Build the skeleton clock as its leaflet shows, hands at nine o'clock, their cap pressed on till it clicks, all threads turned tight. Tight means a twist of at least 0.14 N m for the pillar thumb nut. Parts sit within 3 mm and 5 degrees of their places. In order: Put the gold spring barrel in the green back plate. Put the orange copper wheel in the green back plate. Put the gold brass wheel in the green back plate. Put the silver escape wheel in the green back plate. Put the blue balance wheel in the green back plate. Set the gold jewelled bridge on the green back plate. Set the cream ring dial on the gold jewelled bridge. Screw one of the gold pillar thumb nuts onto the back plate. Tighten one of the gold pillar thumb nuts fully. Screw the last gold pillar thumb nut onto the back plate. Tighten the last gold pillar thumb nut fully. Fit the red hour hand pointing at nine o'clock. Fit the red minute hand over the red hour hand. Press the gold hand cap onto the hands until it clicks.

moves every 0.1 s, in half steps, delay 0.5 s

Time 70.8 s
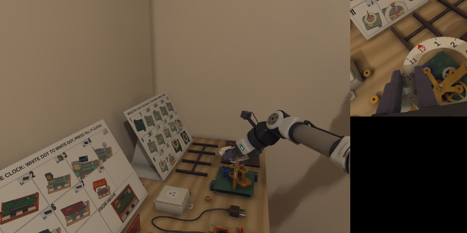C517 R547601441448567553571499571018e604555324

hold
R500502500
R500504500503498500500
R500506500
R500508500
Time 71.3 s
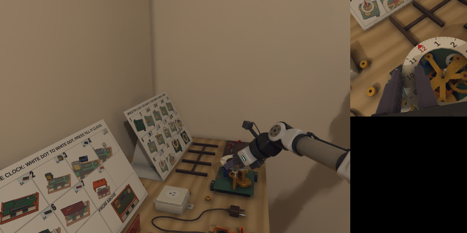C517 R547605440448567553571499571018e605558323

R500510500
R500510500
R500506500
hold
hold
R500506500
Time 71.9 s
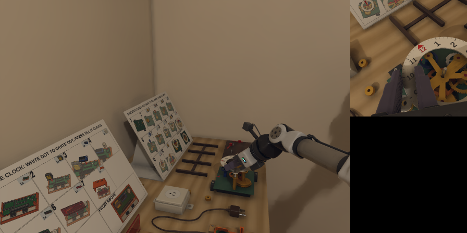C517 R547607440448566553570498571018e606559323

R500512500
R501514501
R503512500
hold
hold
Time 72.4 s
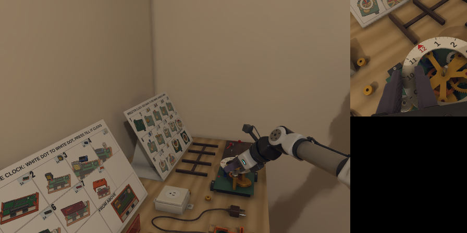C517 R547608440448566553570498571018e606560323

R500502500499500499510
R500502500499500499508
hold
hold
R500498500
R504484493500498500500
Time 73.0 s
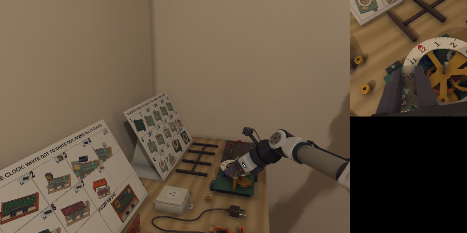C517 R547611440447566553570498571018e606562324

R507468487500492497500
R501470484498480493500
R493482485497470489500
R487494488497464486500
R486500489497462486500
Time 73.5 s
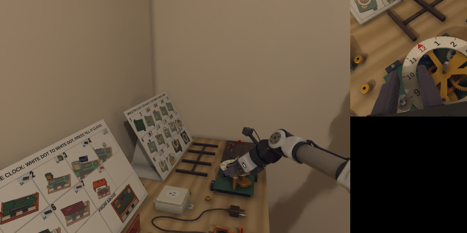C517 R547611440448567553570498571026e606562324

R487502490497462486500
R487502490498464487500
R487504488497464486500
R487504488496464487500
R488504489496462487500
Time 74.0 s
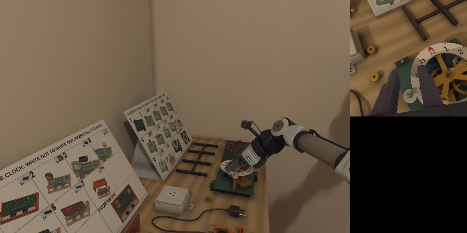C517 R546605436444572541555495584026e604560325

R489504492498462487500
R488504489500464486500
R488504489500464486500
R490502490500464486500
R491504492500464486500
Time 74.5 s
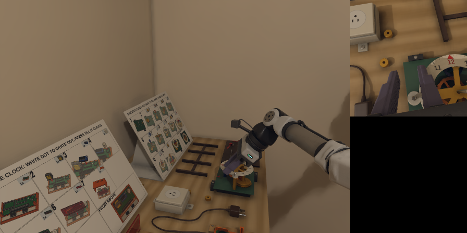C517 R543606433443580520523493597026e597561334

R490504490501462487500
R490504490504462487500
R490502493504464487500
R491502492504464487500
R491502492505462489500
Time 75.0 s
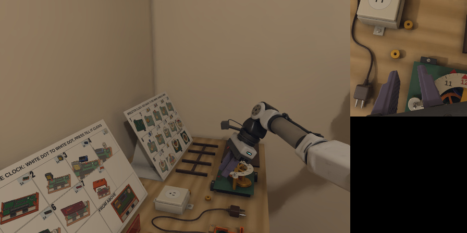C517 R540607430450587501489493599026e591562343

R490504493507462490500e492504520
R490504493507464490500e489482514
R490502493508464491500e490478510
R491500495508464491500e493492513
R490502496510464490500e495492509
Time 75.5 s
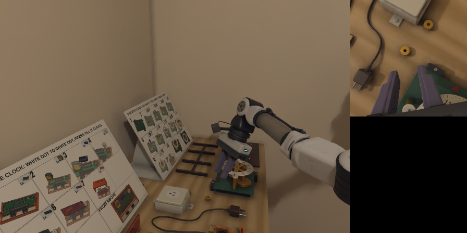C517 R538608428463592489456494590026e588564350

R490502496511464491500e494482503
R489502495513464493500e496490504
R490502496513464493500e499506507
R491504497513464493500e501514504
R491504497511464491500
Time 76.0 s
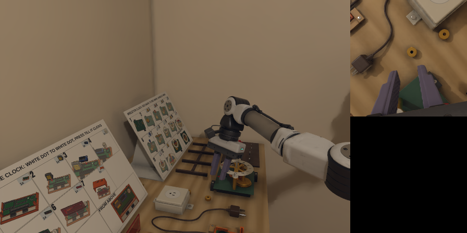C517 R535608427476596485429494570026e586563354

R490502496511464491500
R489502497511464494500
R489502497511462494500
R490502496513464493500
R491500497510468493500
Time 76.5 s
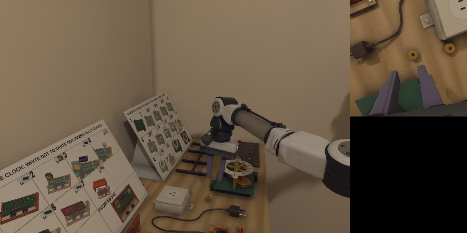C517 R532609426488599489409494542026e585562355

R494502497507480496500
hold
R500500500
hold
R500502500500500500508
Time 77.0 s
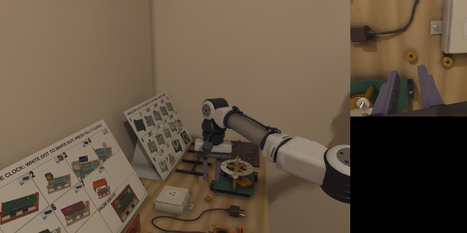C517 R530609425498600497400498509026e586566357

R499520499
R497542500
R497558500499500499500e504518504
R496564501
R496554499
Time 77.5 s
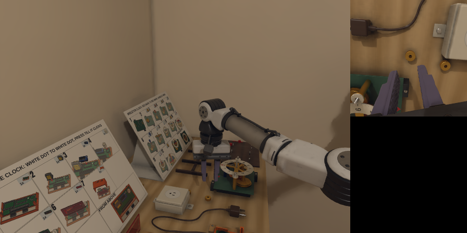C517 R529610425500600500400500500026e586567357

R499542499
R499532499
R500528500
R500518500
hold
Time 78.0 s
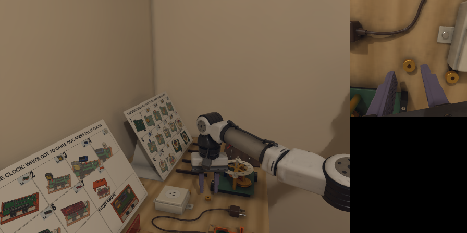C517 R528622425501600500400501500034e587571358

R500504500
hold
R500504500500502500478
R500500500
R500498500
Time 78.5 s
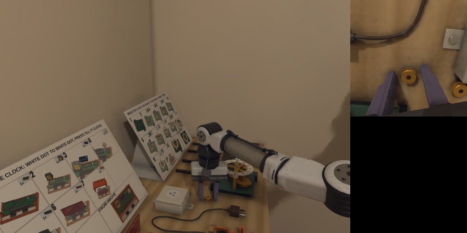C517 R528628425501600500400501500034e588575358

R500496500
hold
hold
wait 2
R500500500500500500492
hold
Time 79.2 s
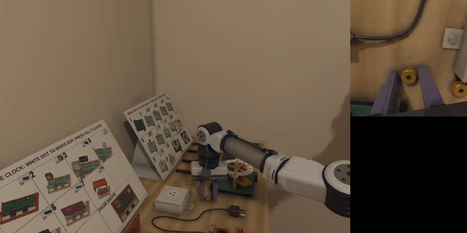C517 R528628425501600500400501501020e588575358

hold
R500482500
R500462500500498500500
R504446501500490500500e491472495
R510446504500480500500
R514458505500472500500
R519474507500466500500
R520482505499462499500
R520482505500460500500e500490492
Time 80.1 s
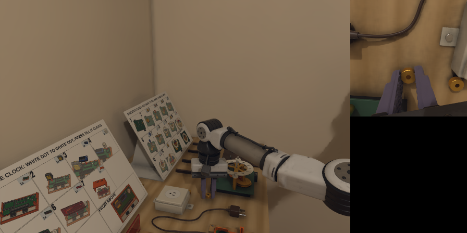C517 R528624425500600500400500500018e588573358

R521482507500460500500e497478489
R521482507500460500500e497478489
R520482508501462499500e497476489
R519482507501462499500e498476487
R520482505500460500500
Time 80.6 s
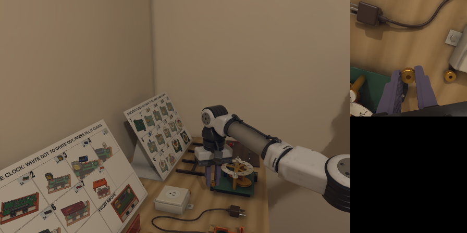C517 R532614426500600500403500475018e587571357

R521484507500460500500e498484493
R521482507500462500500e497476492
R520480505500462500500e497480494
R521482507500462500500e500482492
R520482508500460500500e497468492
